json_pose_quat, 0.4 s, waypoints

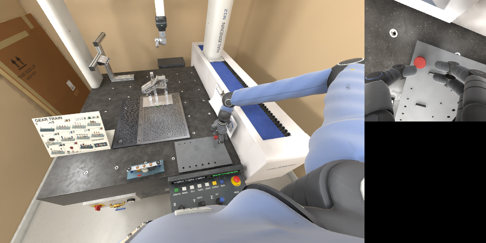R 593 -442 47, 1 0 -100, -99 -15 -1, 35, tips 0 -29 158, 15 29 160, -15 29 160. Base. Camera 132 -32 875, 63 -18 -75, -28 -96 0
{"arm": {"position": [0.593, -0.442, 0.047], "rotation": [0.001, -0.758, 0.652, -0.004], "gripper": 0.035, "thumb": [0.000, -0.029, 0.158], "index": [0.015, 0.029, 0.160], "middle": [-0.015, 0.029, 0.160]}, "base": [0.000, 0.000, 0.000]}

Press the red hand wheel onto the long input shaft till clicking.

{"arm": {"position": [0.596, -0.443, 0.049], "rotation": [0.000, -0.761, 0.649, -0.003], "thumb": [0.000, -0.030, 0.158], "index": [0.015, 0.028, 0.160], "middle": [-0.015, 0.028, 0.160]}, "base": [0.000, 0.000, 0.001]}
